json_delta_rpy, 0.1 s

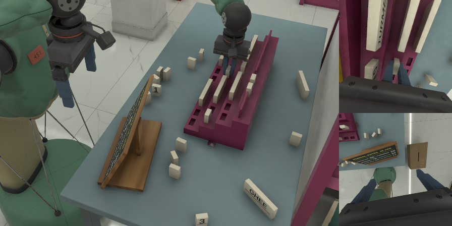R 487 -371 361, 0 0 -100, 0 -100 0, 110. L 774 117 74, 0 0 -100, -99 14 0, 13. Base. Camera 813 -919 877, -16 69 -70, 97 24 0

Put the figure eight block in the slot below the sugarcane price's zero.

{"left": {"position": {"x": 0.1, "y": -0.3, "z": 0.2}, "grip": 0.24}}
